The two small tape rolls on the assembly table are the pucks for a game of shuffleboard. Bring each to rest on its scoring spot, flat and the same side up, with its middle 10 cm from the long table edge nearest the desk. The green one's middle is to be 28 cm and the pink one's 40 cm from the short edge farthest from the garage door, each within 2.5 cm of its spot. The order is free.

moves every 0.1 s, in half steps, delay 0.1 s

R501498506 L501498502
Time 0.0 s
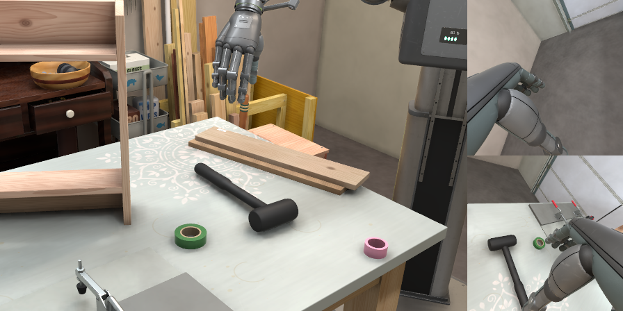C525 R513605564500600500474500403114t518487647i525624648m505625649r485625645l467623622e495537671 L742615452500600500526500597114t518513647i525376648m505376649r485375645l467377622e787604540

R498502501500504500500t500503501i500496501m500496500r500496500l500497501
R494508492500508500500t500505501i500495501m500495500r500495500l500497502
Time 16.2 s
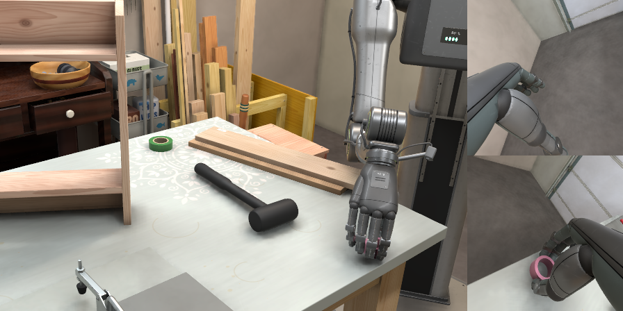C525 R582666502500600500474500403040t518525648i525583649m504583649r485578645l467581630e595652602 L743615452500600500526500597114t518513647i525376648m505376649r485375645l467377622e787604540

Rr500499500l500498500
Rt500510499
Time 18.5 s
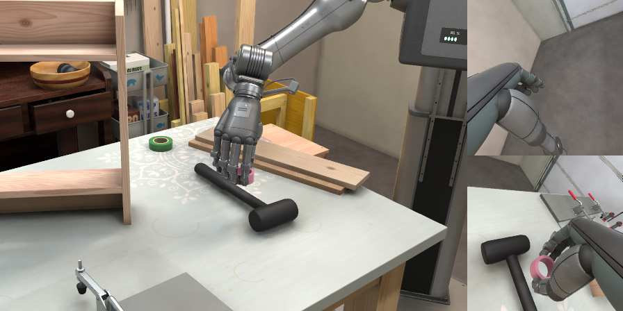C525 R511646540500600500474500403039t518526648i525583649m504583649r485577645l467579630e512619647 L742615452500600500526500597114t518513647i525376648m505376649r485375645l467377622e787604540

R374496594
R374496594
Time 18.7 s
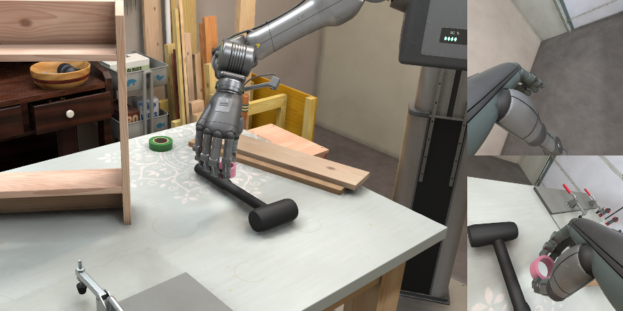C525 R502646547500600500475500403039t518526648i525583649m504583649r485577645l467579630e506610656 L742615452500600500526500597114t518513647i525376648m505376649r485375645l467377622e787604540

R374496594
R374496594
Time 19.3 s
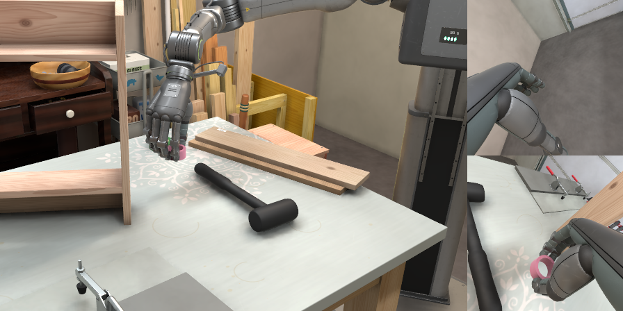C525 R472646568501600500474500403039t518526648i525583649m504583649r485577645l467579630e498583675 L742615452500600500526500597114t518513647i525376648m505376649r485375645l467377622e787604540

R389504609
R394510613
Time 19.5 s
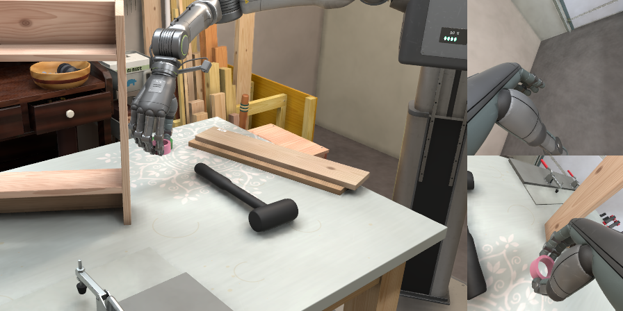C525 R462646575501600500474500403039t518526648i525583649m504583649r485577645l467579630e498577679 L742615452500600500526500597114t518513647i525376648m505376649r485375645l467377622e787604540

R401524614
R408538611
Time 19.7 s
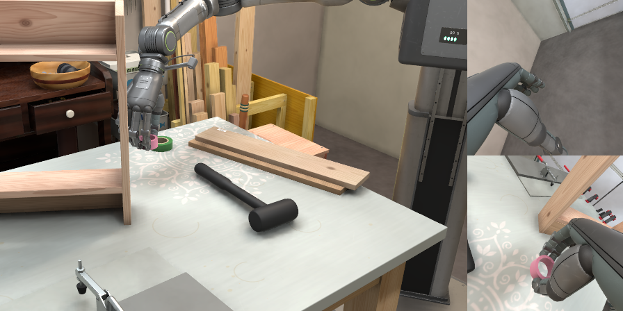C525 R454647584501600500474500403039t518526648i525583649m504583649r485577645l467579630e498573681 L742615452500600500526500597114t518513647i525376648m505376649r485375645l467377622e787604540

R424554597
R442568580
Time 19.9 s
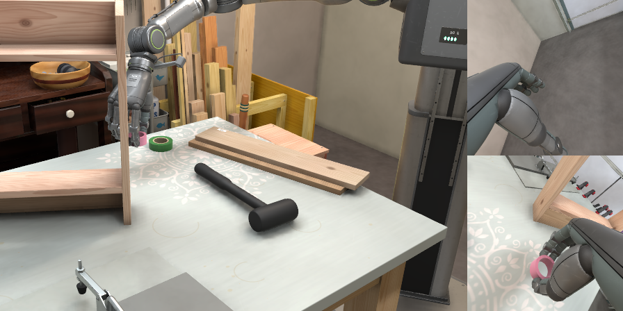C525 R446649592501600500474500403039t518526648i525583649m504583649r485577645l467579630e498572683 L742615452500600500526500597114t518513647i525376648m505376649r485375645l467377622e787604540

R463574554
R480570533
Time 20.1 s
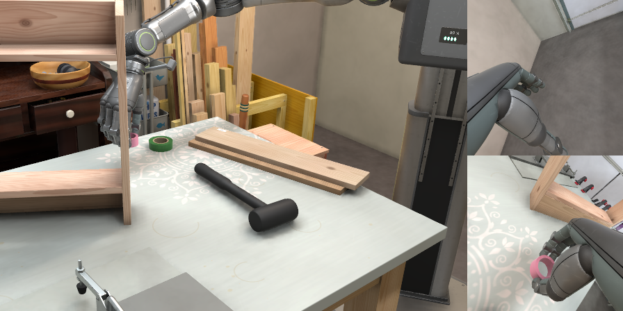C525 R440654599501600500474500404039t518526648i525583649m504583649r485577645l467579630e499576684 L742615452500600500526500597114t518513647i525376648m505376649r485375645l467377622e787604540

R492558517
R499542507
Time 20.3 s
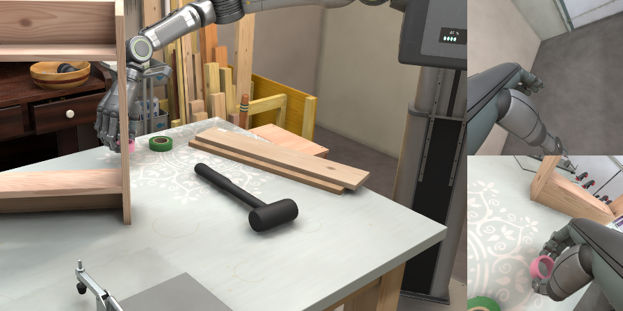C525 R438661602501600500474500404039t518526648i525583649m504583649r485577645l467579630e500581683 L742615452500600500526500597114t518513647i525376648m505376649r485375645l467377622e787605540

R502524504
hold
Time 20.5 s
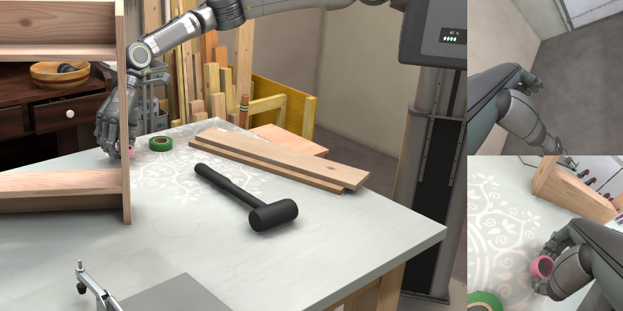C525 R437665603501600500474500404039t518526648i525583649m504583649r485577645l467579630e501585682 L742615452500600500526500597114t518513647i525376648m505376649r485375645l467377622e787604540

hold
hold
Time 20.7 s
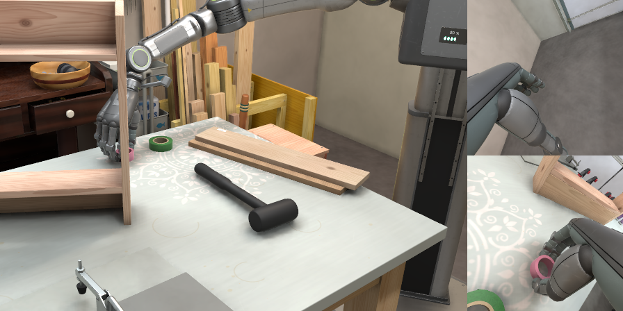C525 R437666603500600500474500403039t518526648i525583649m504583649r485577645l467579630e501586682 L742615452500600500526500597114t518513647i525376648m505376649r485375645l467377622e787604540

hold
hold
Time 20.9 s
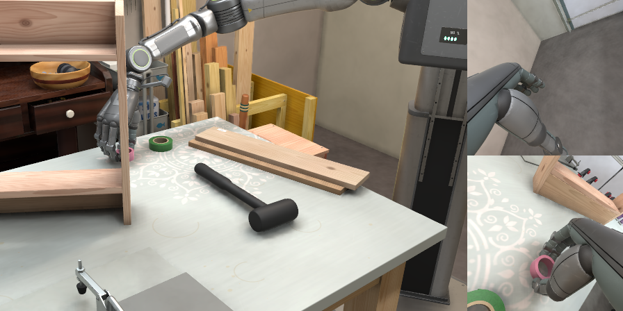C525 R437666603500600500474500404039t518526648i525583649m504583649r485577645l467579630e501586682 L742615452500600500526500597114t518513647i525376648m505376649r485375645l467377622e787605540

Rt500507499i500496499m501497499
R501498502t500501500i500500501m500500501
Rt500499500i500501500m500501500r500501500l500501500
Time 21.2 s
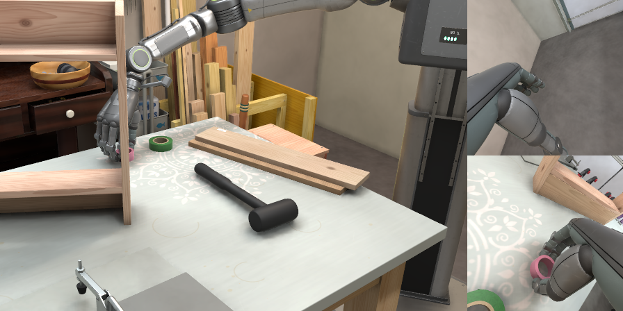C525 R437666603500600500474500404040t518525648i525583649m504583649r485577645l467579630e501586682 L742615452500600500526500597114t518513647i525376648m505376649r485375645l467377622e787605540

R501496502
R503496501t500499500i500501500m500501500r500502500l500502500
R503492501i500501500m500501500r500502500l500502500
R503480501t500495500i500505500m500506500r500505500l500506500
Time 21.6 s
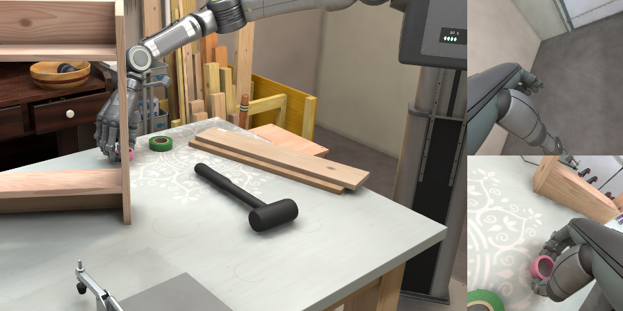C525 R437666603500600500474500404043t518524648i525584649m504584649r485578645l467580630e501586682 L742615452500600500526500597114t518513647i525376648m505376649r485375645l467377622e787605540

R503460503t500493500i500508500m500509500r500512500l500512500
R503430507t500491500i500510500m500511500r500513500l501514500
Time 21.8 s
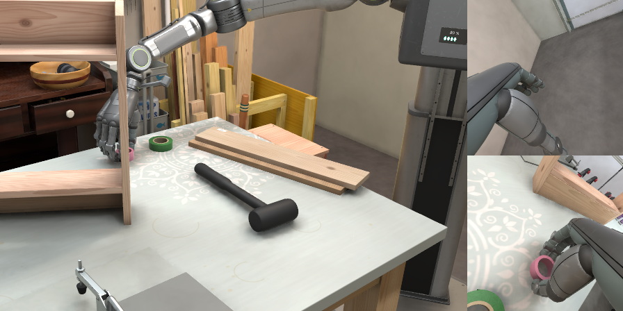C525 R437665603500600500474500404049t518521648i525588649m504588649r485582645l467584630e501585682 L742615452500600500526500597114t518513647i525376648m505376649r485375645l467377622e787605540

R505402511t500491500i500511500m501511500r500514500l501516500
R507390519t500490500i500511500m501510500r500515500l500514500
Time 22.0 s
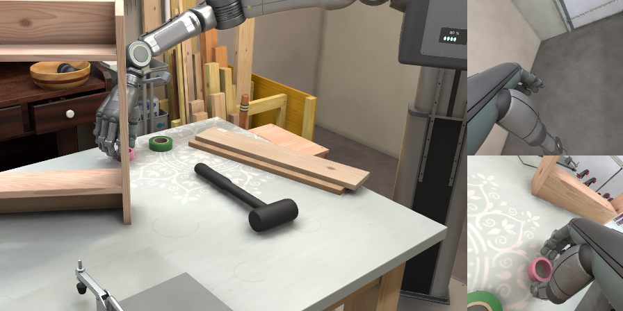C525 R437662603500600500474500404058t518517648i525593649m504593650r485589645l467592630e500582683 L742615452500600500526500597114t518513647i525376648m505376649r485375645l467377622e787604540

R509390524t500492500i500509500m500508500r500513500l501508500
R512412525l501502500
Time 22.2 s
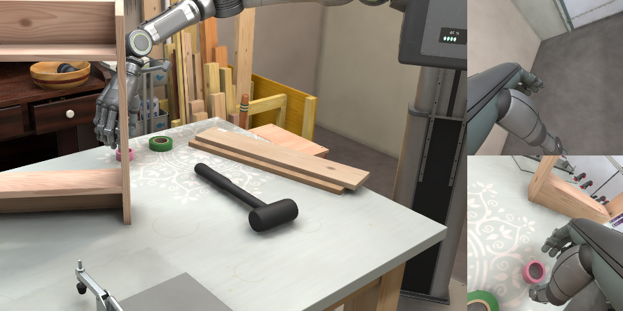C525 R437654604500600500474500404071t517511648i526600649m505600650r485598645l467603630e499573686 L742615452500600500526500597114t518513647i525376648m505376649r485375645l467377622e787604540

R510436522l500502499
R507462515
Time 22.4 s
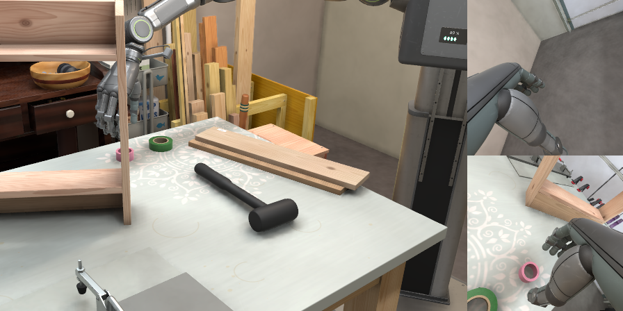C525 R438646606499600500474500404080t517507648i526605649m505604650r485605645l468606630e498562687 L742615452500600500526500597114t518513647i525376648m505376649r485375645l467377622e787604540

hold
hold
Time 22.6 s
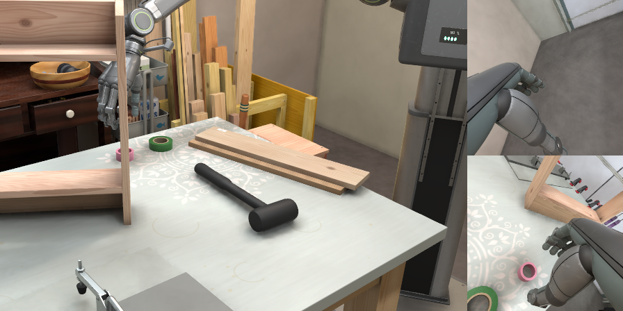C525 R438642607500600500474500404081t517506648i526605649m504605650r485606645l468604630e498556687 L742615452500600500526500597114t518513647i525376648m505376649r485375645l467377622e787605540

R503496503
hold
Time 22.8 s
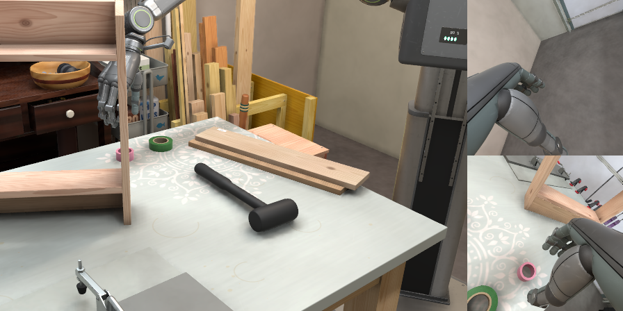C525 R438642608500600500474500404081t517506648i526605649m504605650r485606645l468604631e498555687 L742615452500600500526500597114t518513647i525376648m505376649r485375645l467377622e787605540

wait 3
R507496501
R508494503
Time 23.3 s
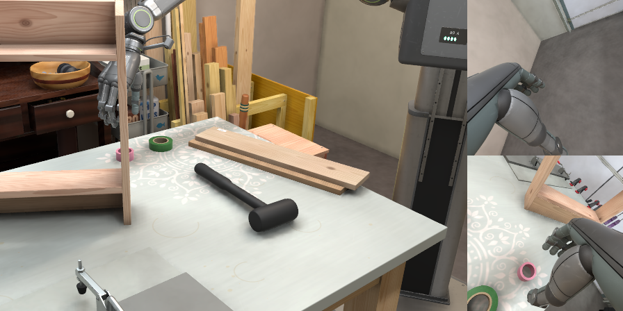C525 R438642608500600500474500404081t517506648i526605649m504605650r485606645l468604631e498555687 L742615452500600500526500597114t518513647i525376648m505376649r485375645l467377622e787605540

hold
hold
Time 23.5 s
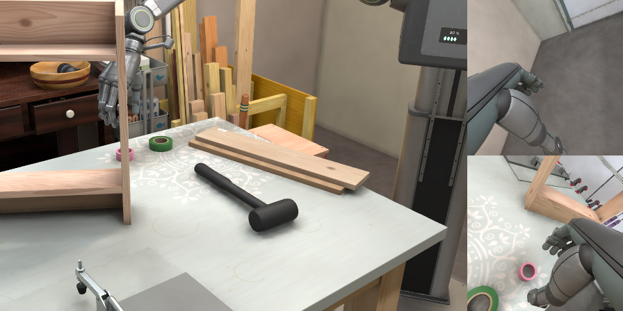C525 R439641608500600500474500404081t517506648i526605649m504605650r485606645l468604631e498554687 L742615452500600500526500597114t518513647i525376648m505376649r485375645l467377622e787605540

hold
hold
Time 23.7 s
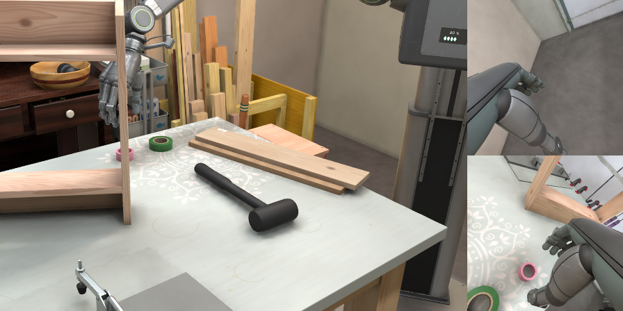C525 R439641608500600500474500404081t517506648i526605649m504605650r485606645l468604631e498553687 L742615452500600500526500597114t518513647i525376648m505376649r485375645l467377622e787605540

hold
hold
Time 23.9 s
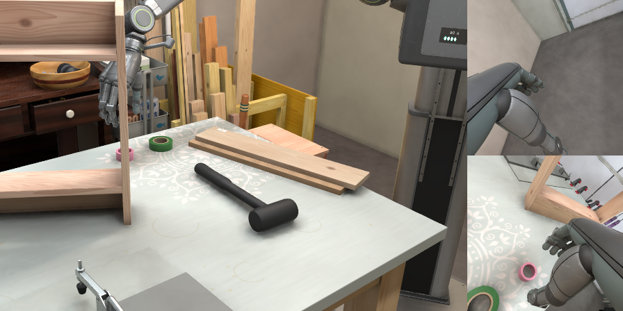C525 R439641608500600500474500404081t517506648i526605649m504605650r485606645l468604631e498553687 L742615452500600500526500597114t518513647i525376648m505376649r485375645l467377622e787605540

hold
hold
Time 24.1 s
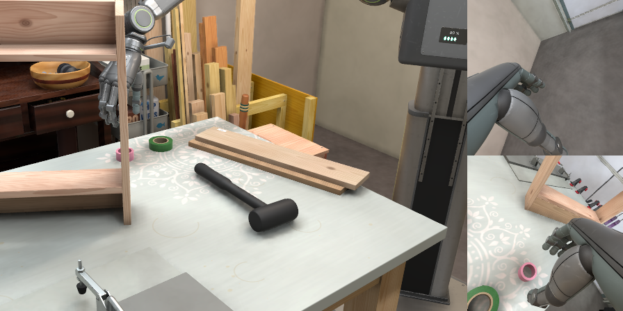C525 R439641608500600500474500404081t517506648i526605649m504605650r485606645l468604631e498553687 L742615452500600500526500597114t518513647i525376648m505376649r485375645l467377622e787605540

hold
hold
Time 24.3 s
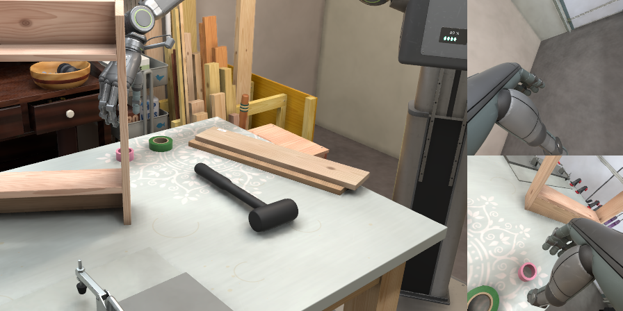C525 R439641608500600500474500404081t517506648i526605649m504605650r485606645l468604631e498553687 L742615452500600500526500597114t518513647i525376648m505376649r485375645l467377622e787605540

hold
hold
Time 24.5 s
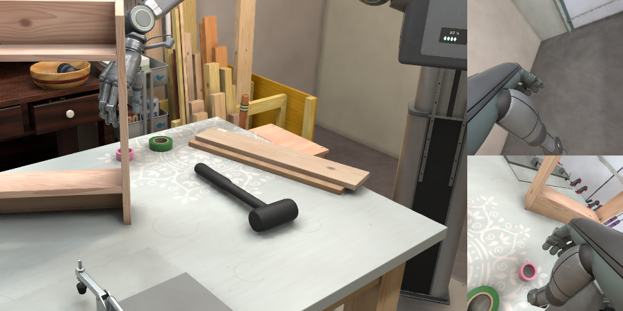C525 R439641608500600500474500404081t517506648i526605649m504605650r485606645l468604631e498553687 L742615452500600500526500597114t518513647i525376648m505376649r485375645l467377622e787605540

done
